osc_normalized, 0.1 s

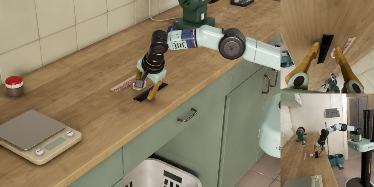R 537 23 31, 34 -29 -89, 88 -23 41, 42. Camera -3 1246 746, 36 -80 -48, -91 -41 -1

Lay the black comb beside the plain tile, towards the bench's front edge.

[-0.008, 0.002, 0.079, 0.000, 0.000, 0.000, 0.15]
